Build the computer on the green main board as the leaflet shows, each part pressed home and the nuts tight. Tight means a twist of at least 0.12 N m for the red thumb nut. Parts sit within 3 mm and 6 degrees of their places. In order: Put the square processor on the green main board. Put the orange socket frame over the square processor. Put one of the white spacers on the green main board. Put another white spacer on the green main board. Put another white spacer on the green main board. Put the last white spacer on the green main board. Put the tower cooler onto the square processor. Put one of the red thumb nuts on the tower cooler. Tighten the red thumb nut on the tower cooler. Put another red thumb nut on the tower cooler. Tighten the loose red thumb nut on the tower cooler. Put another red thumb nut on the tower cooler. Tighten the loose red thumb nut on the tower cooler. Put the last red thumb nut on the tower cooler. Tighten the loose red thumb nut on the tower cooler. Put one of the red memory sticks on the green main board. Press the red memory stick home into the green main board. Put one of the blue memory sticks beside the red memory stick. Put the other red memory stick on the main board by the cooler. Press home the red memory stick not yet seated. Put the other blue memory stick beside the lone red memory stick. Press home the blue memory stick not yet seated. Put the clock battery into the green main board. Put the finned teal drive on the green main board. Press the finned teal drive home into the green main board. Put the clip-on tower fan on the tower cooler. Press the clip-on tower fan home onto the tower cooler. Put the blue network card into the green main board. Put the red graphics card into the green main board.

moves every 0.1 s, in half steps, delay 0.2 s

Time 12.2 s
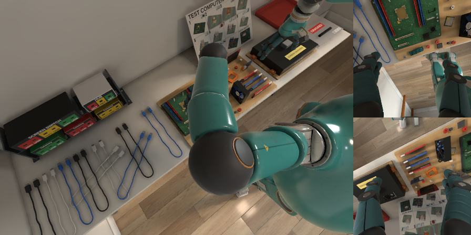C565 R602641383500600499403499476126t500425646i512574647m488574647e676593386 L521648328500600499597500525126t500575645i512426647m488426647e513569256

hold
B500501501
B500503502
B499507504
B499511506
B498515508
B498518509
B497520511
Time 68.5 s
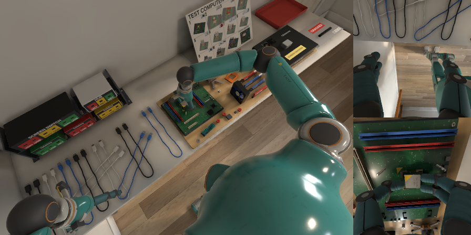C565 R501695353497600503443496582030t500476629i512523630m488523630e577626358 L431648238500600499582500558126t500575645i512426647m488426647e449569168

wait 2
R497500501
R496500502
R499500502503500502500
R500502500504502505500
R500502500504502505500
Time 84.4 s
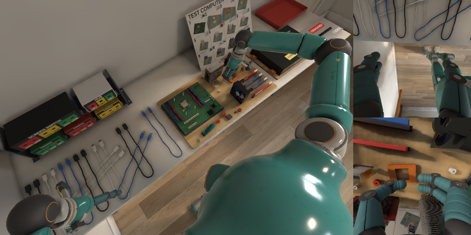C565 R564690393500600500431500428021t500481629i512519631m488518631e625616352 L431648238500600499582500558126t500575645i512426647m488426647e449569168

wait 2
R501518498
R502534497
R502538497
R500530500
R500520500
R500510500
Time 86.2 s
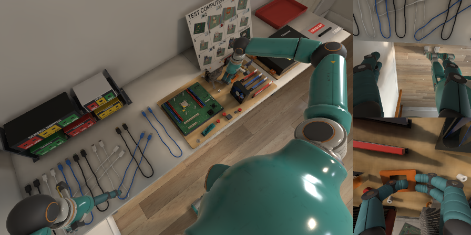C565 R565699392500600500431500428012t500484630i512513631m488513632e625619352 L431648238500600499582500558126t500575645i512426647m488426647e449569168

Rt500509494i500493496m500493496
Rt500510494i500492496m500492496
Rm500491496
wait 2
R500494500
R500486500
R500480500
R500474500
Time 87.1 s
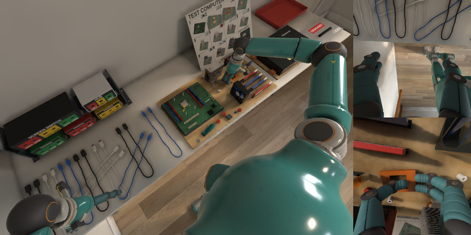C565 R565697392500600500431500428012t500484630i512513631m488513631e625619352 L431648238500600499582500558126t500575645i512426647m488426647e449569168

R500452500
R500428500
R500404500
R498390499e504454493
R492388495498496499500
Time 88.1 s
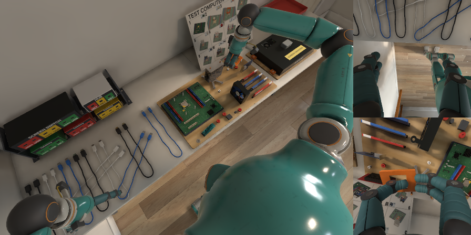C565 R554662384500600500449500414012t500484630i512513631m488513631e622607353 L431648238500600499582500558126t500575645i512426647m488426647e449569168

R405514430498438499500e431514523
R405514430498438499500e423510520
R405514433499438502500
R405516433499438502500
R406516431500438500500
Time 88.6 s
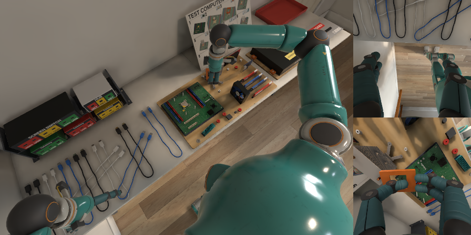C565 R529666366500600500506500400012t500484630i512513631m488513631e603611358 L431648238500600499582500558126t500575645i512426647m488426647e449569168

R406518431500438500500
R419536441500448500500
R438558456500460500500
R466578476499476502500e467536496
R490580494
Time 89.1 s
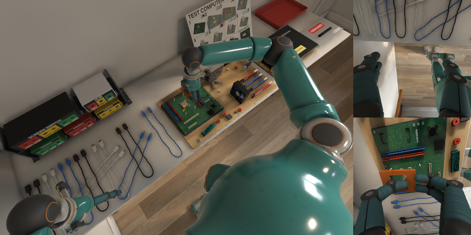C565 R506675349501600500554499416012t500484630i512513631m488513631e580619359 L431648238500600499582500558126t500575645i512426647m488426647e449569168

R500558500
R502532501
R500510500
hold
hold
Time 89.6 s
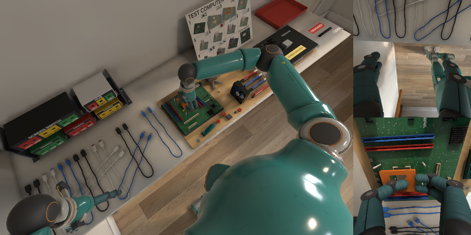C565 R505688348500600499558499418012t500484630i512513631m488513631e579625358 L431648238500600499582500558126t500575645i512426647m488426647e449569168

hold
R502500501
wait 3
R501512498
R502522497502500501500
R504528498501500503500
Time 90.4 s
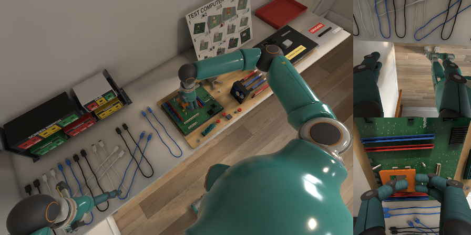C565 R505688348500600500557500418012t500484630i512513631m488513631e579625358 L431648238500600499582500558126t500575645i512426647m488426647e449569168

R503526499501500503500
R502518501
R498508499
hold
R500502500
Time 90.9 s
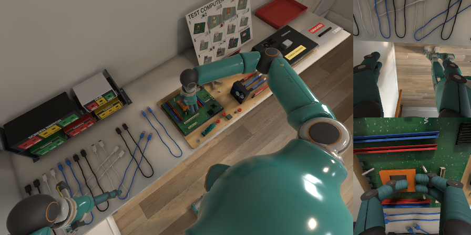C565 R505694348499600500557501418012t500484630i512513631m488513631e580628358 L431648238500600499582500558126t500575645i512426647m488426647e449569168

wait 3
R500502500
hold
R500504500
R500504500
hold
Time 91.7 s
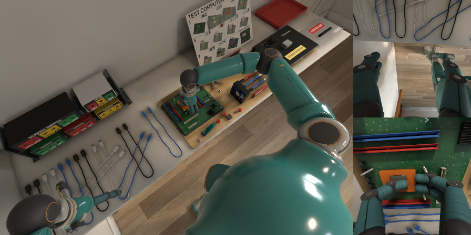C565 R505694348499600500557501418012t500484630i512513631m488513631e580629358 L431648238500600499582500558126t500575645i512426647m488426647e449569168

R500504500
hold
hold
R500500500t500505497i500496498m500495497
Rt500500501i500499500m500499500
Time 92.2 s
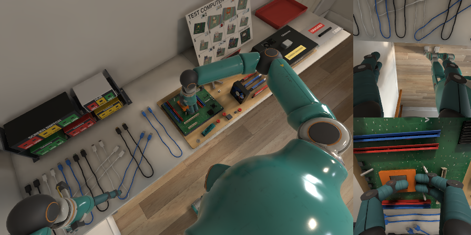C565 R505695348498600500557501418012t500484629i512513631m488513631e580629358 L431648238500600499582500558126t500575645i512426647m488426647e449569168

Rt500498500i500502500m500502500
Rt500497500i500503500m500503500
Rt500496500i500504500m500504500
hold
Rt500497500i500502500
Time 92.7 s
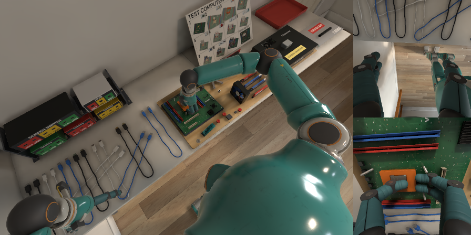C565 R505695348499600500557501418015t500482629i512515631m488515631e580629358 L431648238500600499582500558126t500575645i512426647m488426647e449569168

hold
hold
R500498500
R500494500t500493500i500508499m500509499
R500490500497500498500t500489500i500513499m500513499
R492490512t500491500
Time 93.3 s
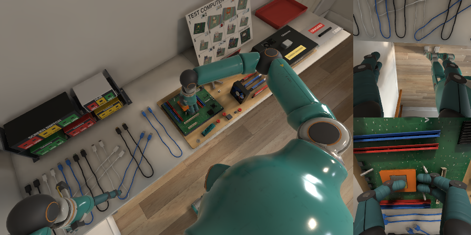C565 R505694348499600500557501418023t500478629i512518631m488518631e580628358 L431648238500600499582500558126t500575645i512426647m488426647e449569168

R478496531i500507500
R476500534t500498501
R487504518t500499500
R498506503
R501508498
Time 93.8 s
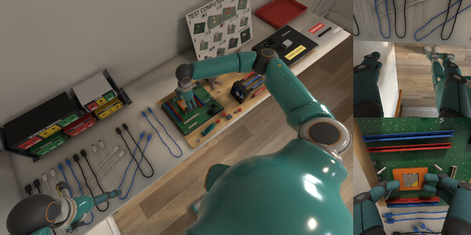C565 R502693353500600498557499418044t500469630i512529630m488530630e576628357 L431648238500600499582500558126t500575645i512426647m488426647e449569168

R500510500
R500514500
R500520500
R500526500
R500530500t500501501m500500501
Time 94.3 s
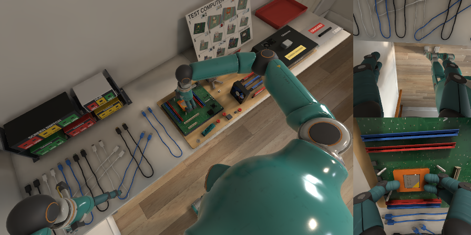C565 R502695353499600499557500418044t500469628i512530630m488530630e576629357 L431648238500600499582500558126t500575645i512426647m488426647e449569168

R502534501t500501502i500500502m500500502
R502536501i500500503m500500503
R503536499499500497500t500501502i500501503m500501503
Rt500503501i500499502m500499502
Rt500506500i500497501m500497501
Rt500507500i500495501m500495501
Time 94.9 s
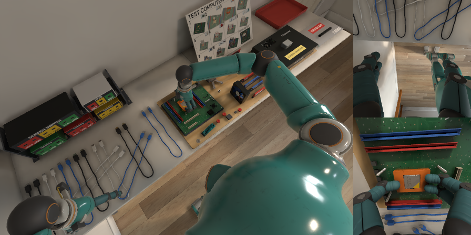C565 R502695353499600499558500418045t500469628i512531628m488531628e576630357 L432648237500600499582500558126t500575645i512426647m488426647e448569168

R503536499t500507500
hold
R502522501t500503501i500497502m500497502
R502500501t500499503i500499504m500499504
R499470502t500494505i500503505m500503505
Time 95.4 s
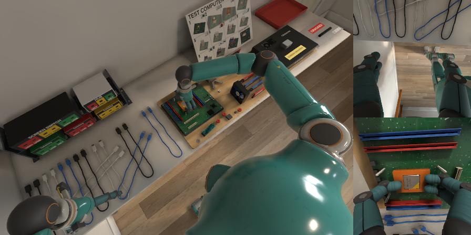C565 R502695353500600499558499418040t500473626i512530627m488530627e576630357 L432648237500600499582500558126t500575645i512426647m488426647e448569168

R499434502t500492504i500505504m500505504
R500430500i500504502m500504502
R503464499
hold
R500502500
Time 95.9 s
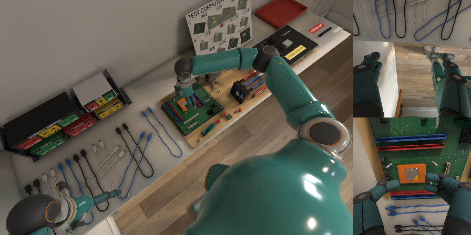C565 R502684353500600499558499418050t500466631i512533632m488533633e576624358 L431648238500600499582500558126t500575645i512426647m488426647e449569168

hold
Rt500498502i500502502m500502502
Rt500490509i500511509m500511509
Rt500475515i500525514m500525514
Rt500467512i500532512m500532512
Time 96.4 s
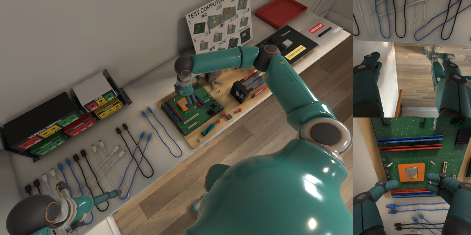C565 R502684353500600499558499418057t500463634i512537636m488537636e576624358 L431648238500600499582500558126t500575645i512426647m488426647e449569168

Ri500528505m500528505
Rt500482500
Ri500507499m500507499
hold
Ri500501500
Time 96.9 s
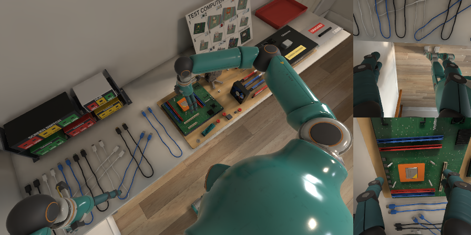C565 R502684353500600499558499418126t500425646i512573646m488573646e576624358 L431648238500600499582500558126t500575645i512426647m488426647e449569168

R511488505500504500500t500508499i500491500m500491500
R529466514500510500500t500512499i500487500m500487500e529474507
R553448524498520499500t500511499i500488500m500488500
R577442535497528501500t500509500i500489500m500489500
R592442542497534501500t500507500i500488500m500488500
R596444542497536498500t500506500i500488500m500488500
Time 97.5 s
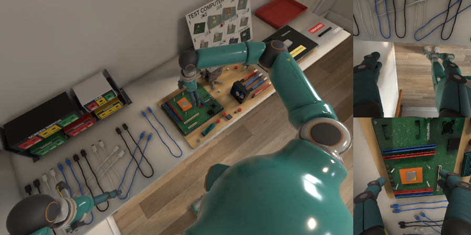C565 R510676357500600498549498413107t500437645i512561647m488561647e587618359 L431648238500600499582500558126t500575645i512426647m488426647e449569168

R596442542497536498500t500506500i500489500m500489500
R594442543497536498500t500507500i500488500m500488500e583460484
R594452543497536498500t500508500i500488500m500488500
R595470544498538499500t500509500i500488500m500488500
R576516534498530499500t500509500i500488500m500488500
